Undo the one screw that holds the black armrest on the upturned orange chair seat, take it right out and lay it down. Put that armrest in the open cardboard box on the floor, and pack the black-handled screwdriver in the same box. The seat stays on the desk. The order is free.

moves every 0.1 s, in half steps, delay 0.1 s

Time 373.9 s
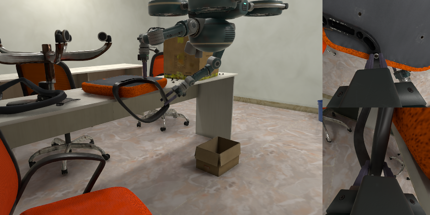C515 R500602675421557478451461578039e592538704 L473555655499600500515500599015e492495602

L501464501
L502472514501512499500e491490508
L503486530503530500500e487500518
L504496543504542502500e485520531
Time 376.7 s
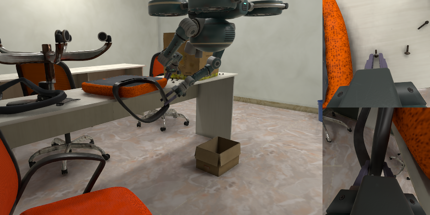C515 R500602675421557478451461578039e592538704 L505578735461582543574500567015e506528659

L506516492500500500515
L503512494
hold
hold
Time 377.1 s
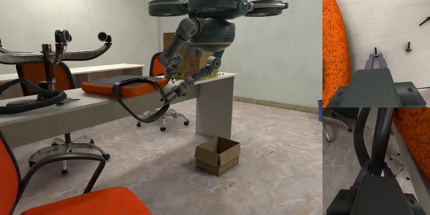C515 R500602675421557478450461578039e592538704 L506580734461582543574500567024e506529658

hold
hold
hold
hold
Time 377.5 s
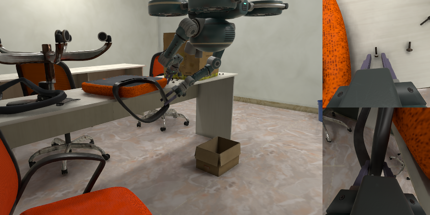C515 R500602675421557478450461578039e592538704 L506580734461582543574500567030e506529658

hold
hold
L503500503
hold
hold
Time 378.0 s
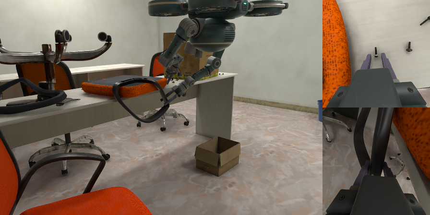C515 R500602675421557478451461578039e592538704 L506580735461582543574500567030e506529658

hold
L506478495
L510454490
L510424490
